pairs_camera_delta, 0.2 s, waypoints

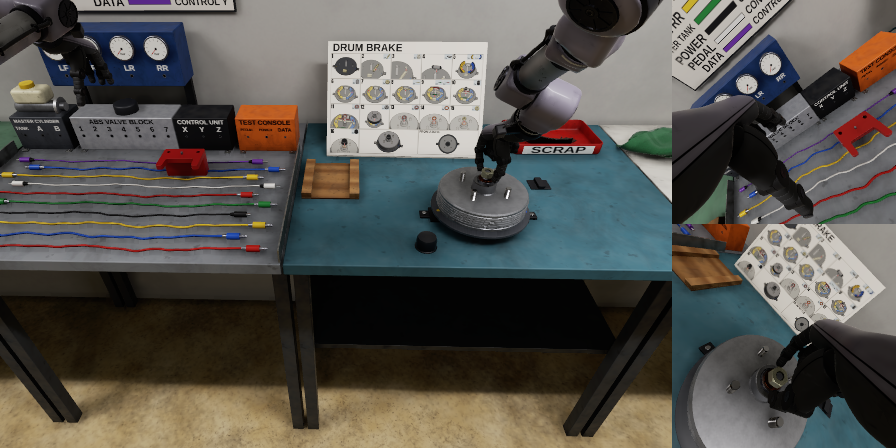R 327 -113 955, 2 78 63, -24 -61 76, 20, tips 15 22 124, 23 70 125, 5 43 74, -11 40 66, -27 37 60. L -522 -290 968, 1 78 63, -3 63 -78, 96, tips 15 12 123, 26 -105 124, 5 -106 125, -16 -106 122, -40 -102 103. Base. Camera 635, -1 -78 -63

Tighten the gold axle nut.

R: position x=-1 y=-2 z=+1 rotation rx=-0.5 ry=-10.3 rz=-8.0 grip=+1 thumb thumb_x=+0 thumb_y=+0 thumb_z=+0 index index_x=+1 index_y=+0 index_z=+0 middle middle_x=+0 middle_y=+0 middle_z=+0 ring ring_x=+0 ring_y=+0 ring_z=+0 little little_x=+0 little_y=+0 little_z=+0 | L: position x=+0 y=+0 z=+0 | base forward=+0 left=+0 turn_left=+0.0
